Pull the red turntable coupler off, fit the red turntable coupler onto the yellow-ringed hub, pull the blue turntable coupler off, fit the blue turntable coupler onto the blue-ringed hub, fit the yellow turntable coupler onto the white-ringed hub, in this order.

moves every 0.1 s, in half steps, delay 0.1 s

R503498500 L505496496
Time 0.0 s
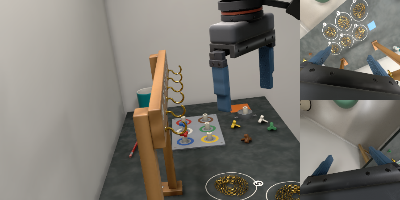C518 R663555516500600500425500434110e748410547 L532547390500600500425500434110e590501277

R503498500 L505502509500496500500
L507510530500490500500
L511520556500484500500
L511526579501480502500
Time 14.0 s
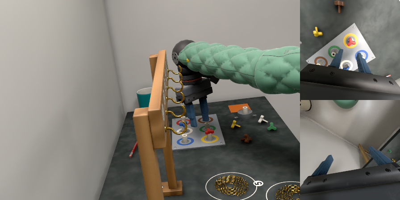C518 R663554516500600500425500434110e748409546 L521605505507599492422500438042e584541401

L463496549511494509500
L471496534509496508500
L484494521507496505500
L494496508503498503500
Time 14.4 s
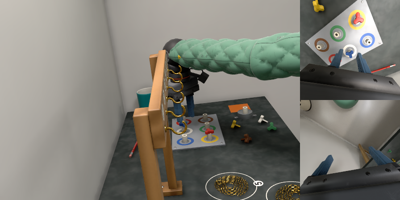C518 R663555517500600500425500434110e748409546 L512605517501600499424500435042e587535414

L500494503
hold
hold
L504512499
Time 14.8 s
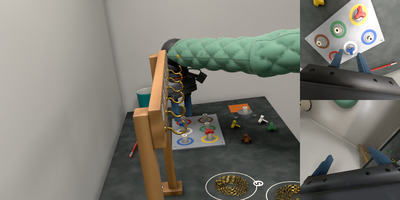C518 R663554516500600500425500434110e748409546 L510605518500600500425500434042e587534417

L506526498
L506530498
L505520496
L506506498
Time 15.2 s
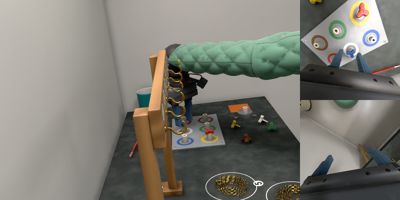C518 R663555517500600500425500434110e748409546 L510610518500600500425500434042e589535419

L506498498
hold
L506494498500500500460
L506494498500500500460
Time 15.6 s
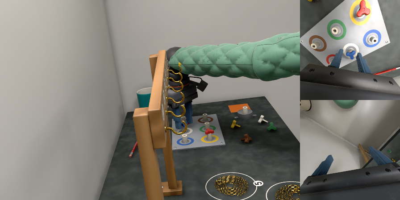C518 R663554516500600500425500434110e748409546 L510612518500600500425500434042e589535419

L506494498501498502464
hold
L506496498500500500500
hold
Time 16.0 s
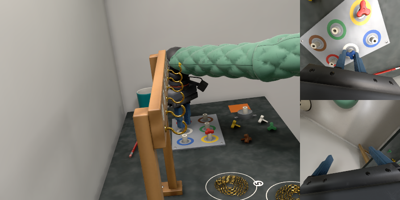C518 R663555517500600500425500434110e748409546 L510612518500600500425500433024e589536418

hold
hold
L506484498
L505470496
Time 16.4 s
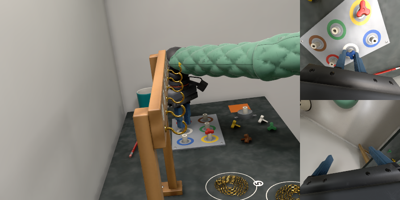C518 R663555517500600500425500434110e748409546 L510612518500600500425500434024e589535419

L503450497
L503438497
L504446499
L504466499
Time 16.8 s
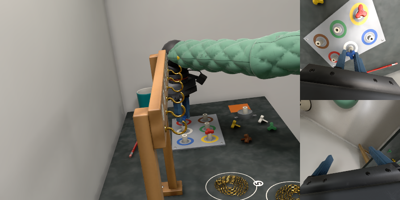C518 R663554517500600500425500434110e748409546 L510605518500600500425500434024e587534416

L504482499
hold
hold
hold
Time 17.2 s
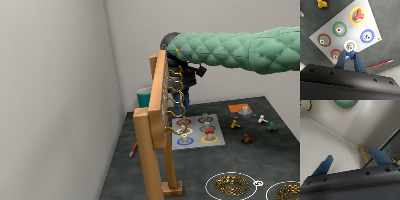C518 R663555517500600500425500434110e748409546 L510601518500600500425500434024e586533415

L503494495501494502500e506482532
L502494493503486500500
L501494489504470499500
L503500485503452497500
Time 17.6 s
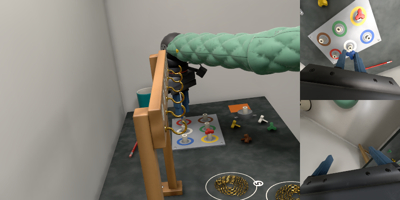C518 R663555517500600500425500434110e748409546 L510600517500600500428500430024e585533414

L503502479505432496500
L504500476506418498500
L501500470506408495500
L500498469506400492500
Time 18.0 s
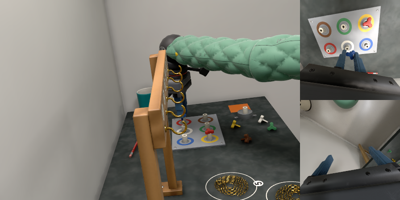C518 R663555517500600500425500434110e748409546 L510601514501600504466504406024e585538408

L500500469508396491500e507518489
L500502469507396489500e507518486
L499500467507398489500
L501502470505402488500
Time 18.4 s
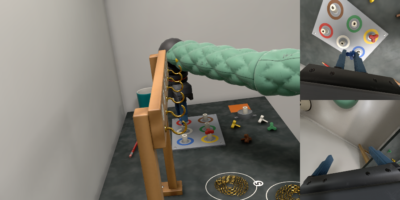C518 R663554516500600500425500434110e748409546 L509602507502599510538508408024e585544400

L500502472505408488500
L499504474504416486500
L502506477501432489500
L503504485501450492500
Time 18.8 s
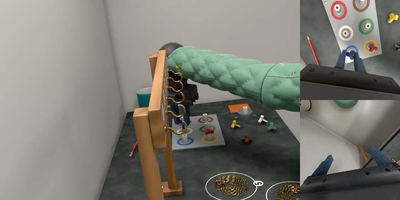C518 R663554517500600500425500434110e748409546 L508603501503599515587505451024e587551394

L502504490502470496500
L502502493502482499500
hold
L503498497500498500500
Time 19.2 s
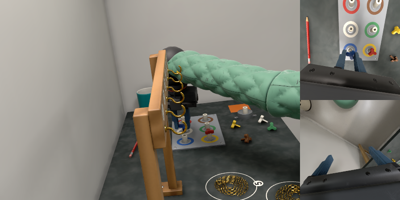C518 R663555517500600500425500434110e748409546 L508605499503599517597501475024e588554392

hold
hold
L503496500
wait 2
L504500499
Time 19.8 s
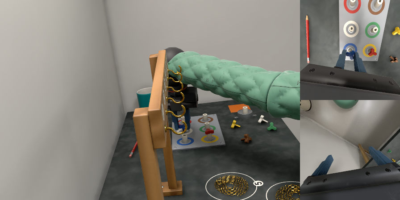C518 R663555517500600500425500434110e748409546 L508605499503599517597501476024e589554392

L504506499
L503508500
L502506499500498500500
L502502499500494500500
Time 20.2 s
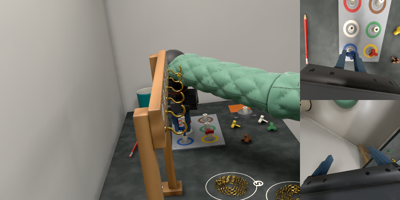C518 R663555517500600500425500434110e748409546 L508607499503599517597501476024e589555392

L503500497500492500500
L504500499500504500500e498484523
L504502502500516500500
L503502500503508500500
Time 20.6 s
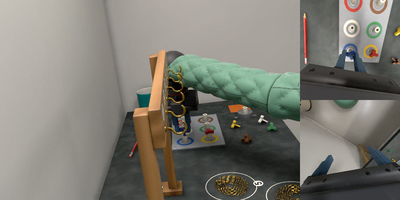C518 R663554517500600500425500434110e748409546 L508608499503599517597501476024e589555392

L504498499506496501500
L504500499498494501500
L503500500491496502500
L504500502
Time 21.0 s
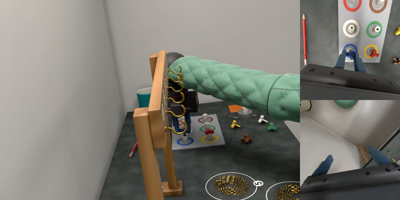C518 R663554516500600500425500434110e748409546 L508609499503599517597501476024e589555392

L503502500502500499500
L503500497504500499500
hold
hold
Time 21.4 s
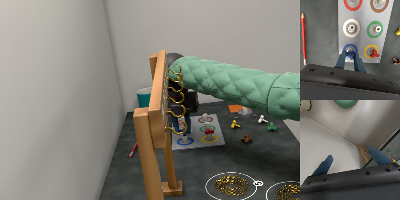C518 R663555517500600500425500434110e748410546 L508609499503599517597501476024e589554392

hold
L503500500
L503506500
L503510500
L504514499
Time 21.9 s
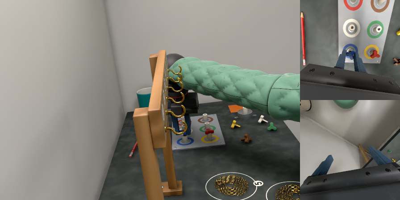C518 R663554517500600500425500434110e748409546 L508610499503599516597501477024e589555393

L504516499
L504518499
hold
hold
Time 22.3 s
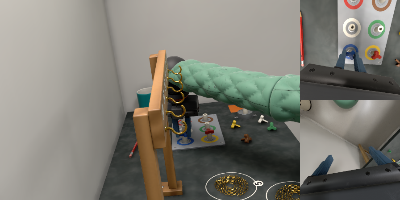C518 R663554516500600500425500434110e748410546 L508612499503598517597501477024e590555393

L504504499
L504500499
L504498499
hold
hold
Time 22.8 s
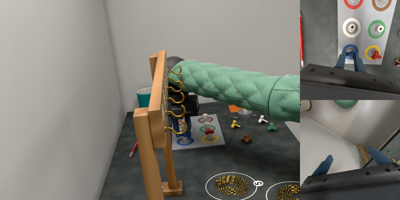C518 R663555517500600500425500434110e748410546 L508612499503599516597501477024e590555393

L504494499
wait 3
L504494499500500500518
hold
hold
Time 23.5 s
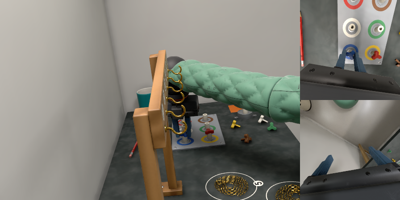C518 R663555517500600500425500434110e748409546 L508612499503599516597501477024e590555393

hold
L503494497
L503482497500502500500
L502464496500504500488
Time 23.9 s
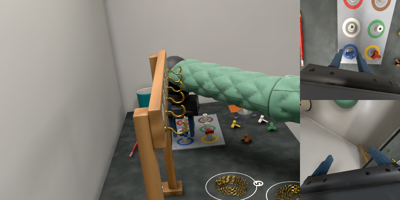C518 R663554516500600500425500434110e748409546 L508611499503599516597501477042e590555392

L518458503497526497500
L541466512491556492500
L560478523490578488500
L567484527490588485500
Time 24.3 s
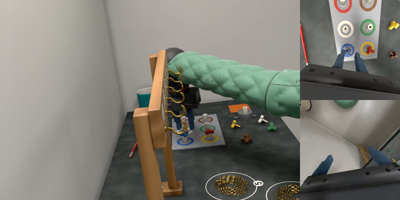C518 R663554516500600500425500434110e748409546 L512606500508599513591498458030e588553394

L570492528493592480500
L570492528498592476500
L569492526503590472500
L570492525506590469500
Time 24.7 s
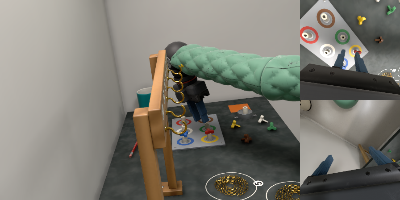C518 R663555517500600500425500434110e748409546 L526604506525597497546485412030e589547405

L571490526510586465500
L570494525512580464500
L567498525513566468500
L566504523512552474500
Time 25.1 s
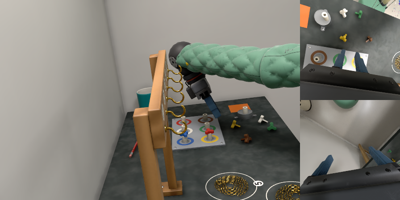C518 R663555517500600500425500434110e748409546 L539603511541589482483488402030e592542418

L553504516507534481500
L539502512505520488500
L522500505503510495500e514472545
Le509472539
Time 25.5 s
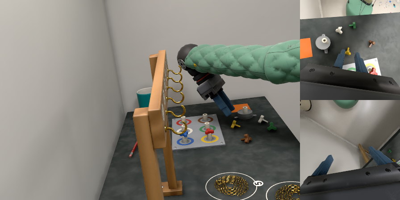C518 R663555517500600500425500434110e748409546 L549605515548584475455499410030e596542425

hold
hold
L512514495
L515528493502498499500
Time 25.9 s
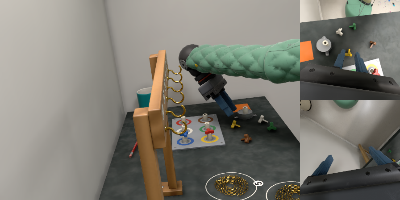C518 R663555517500600500425500434110e748409546 L550605515548584475454500411030e596541425

L516532492
L512522495
L512516495
L509508495
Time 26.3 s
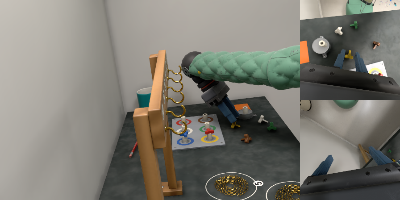C518 R663555517500600500425500434110e748409546 L552611515549584475454500411030e597544424

hold
hold
L504496499500500500470
hold
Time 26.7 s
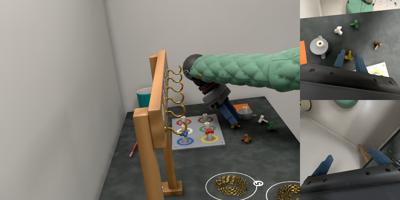C518 R663555517500600500425500434110e748409546 L553613514549584475454500411030e598545424

hold
L505496496
hold
hold
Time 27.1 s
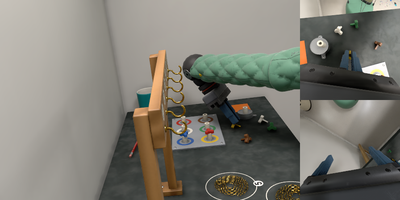C518 R663555517500600500425500434110e748409546 L553613514549584475454500411009e598545424

hold
hold
L503488497
L502480499503500500500
L492464499511504504500
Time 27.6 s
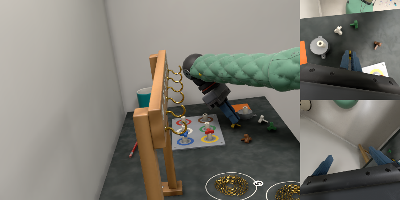C518 R663555517500600500425500434110e748409546 L552612514549584475454500411009e598545424

L483454498519508507500
L463446497532516513500
L446450498545524520500
L428466498558534529500
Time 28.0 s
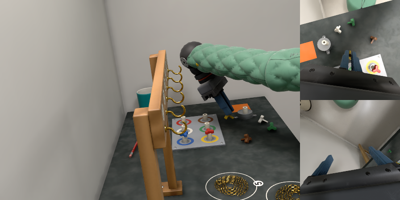C518 R663555517500600500425500434110e748409546 L546603514540590487446512417009e593546415

L421484498565540537500
L411498499567544546500e478518414
L408506499565544553500
L411512499560542557500
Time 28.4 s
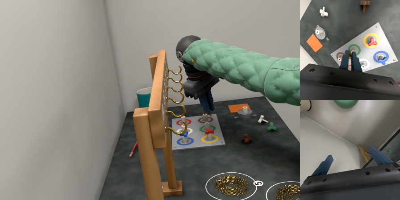C518 R663555516500600500425500434110e748409546 L529601515515597521420525445009e587550396

L422512500553538555500
L438512500541530546500
L455510499529520535500
L472510500518512524500
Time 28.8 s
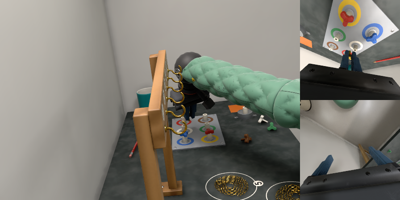C518 R663554516500600500425500434110e748410546 L514604515493585551404508474009e586556380

L484506500510506515500
L496502498505502506500
hold
hold
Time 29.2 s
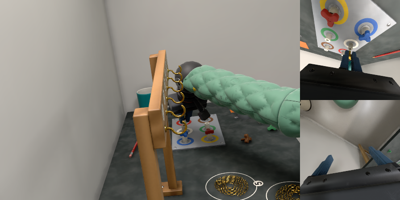C518 R663555517500600500425500434110e748410546 L510606514487581558402501478009e588558376

L503494500
hold
hold
hold
L503496500
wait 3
L503498500
L503504500
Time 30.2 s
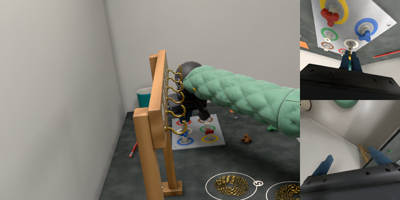C518 R663555517500600500425500434110e748410546 L510606515488581558402501478009e588558376

L503508500
L503506497
L504502499501498502500
L504502499498492501500
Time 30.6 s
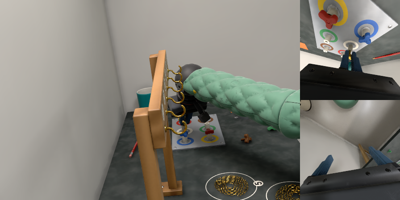C518 R663555517500600500425500434110e748410546 L510607515488581558402501478009e588559377

L503502500498496501500
L502502499500512500500
L502502499500516500500
L503500500500502500500
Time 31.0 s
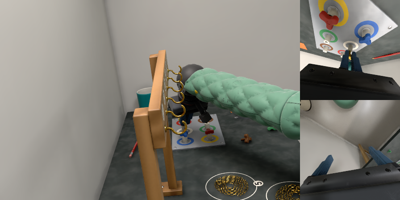C518 R663554516500600500425500434110e748410546 L510608514487580558402500478009e588559377

L504496502500492500500
hold
hold
hold
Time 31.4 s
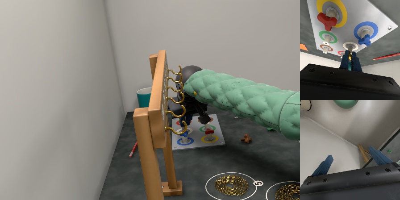C518 R663555517500600500425500434110e748410546 L510608514487581558402500478009e588559377

L503504500497500500500
L501512502494500499500
L503516503
L503518503496500498500
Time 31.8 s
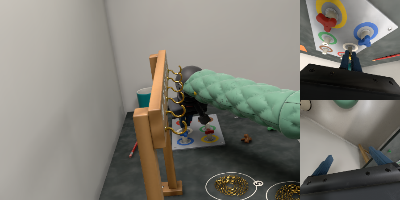C518 R663554516500600500425500434110e748410546 L510610515487582556402500478009e588559378

L503514503
L503512503497500500500
L503512503497500500500
hold
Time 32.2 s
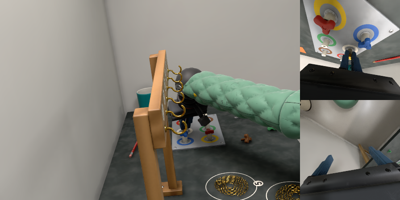C518 R663554516500600500425500434110e748410547 L510612515488583555402500478009e589559379

L503500500500500500500
L503498497501500502500
hold
hold
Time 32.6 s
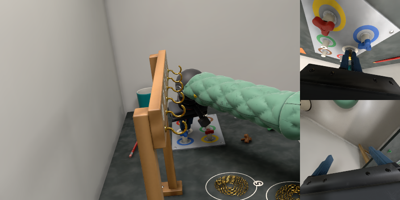C518 R663555517500600500425500434110e748410547 L510612515488582556402500479009e589559379

L503498500
hold
L504494499
hold
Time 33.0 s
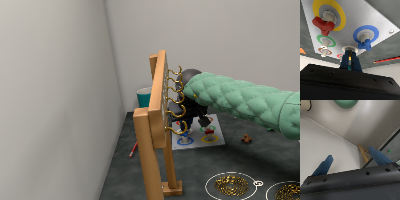C518 R663554516500600500425500434110e748410546 L510612515488582555402500478009e589559379

hold
hold
L503494497500500500533
hold
hold
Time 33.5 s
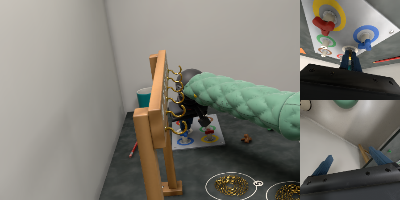C518 R663555517500600500425500434110e748410546 L510612515488582555402500478009e589559378

hold
hold
L505484493
L506468485
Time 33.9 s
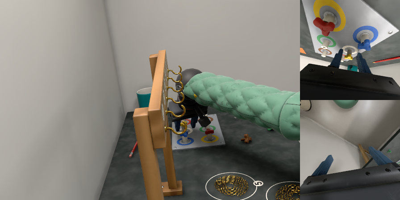C518 R663554516500600500425500434110e748410546 L510612514488582555402500478042e589559378

L508444478
L509428477
L508422478
L506432482
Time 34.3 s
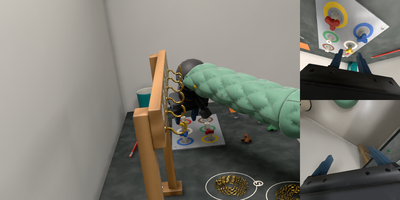C518 R663555517500600500425500434110e748410546 L511602511487582555402500478042e586558372

L504448489
L505464493
L505478496
L503488497
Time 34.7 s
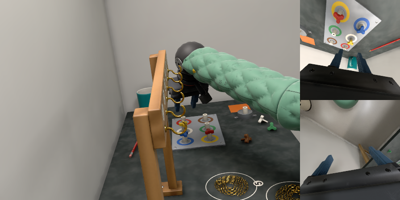C518 R663555517500600500425500434110e748410547 L512592508488582555402500478042e584555369

hold
hold
hold
hold
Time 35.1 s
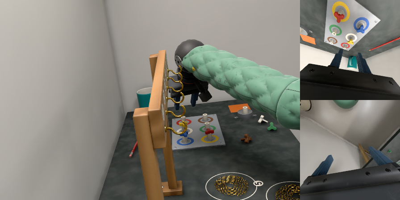C518 R663555516500600500425500434110e748410547 L512591508488582555402500478042e584555368

L503496500
hold
hold
hold
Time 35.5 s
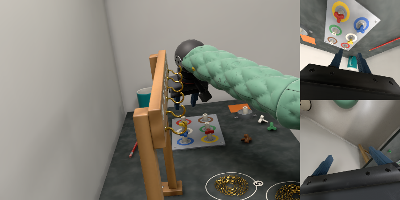C518 R663555517500600500425500434110e748410547 L512591508488582555402500478042e584555368

hold
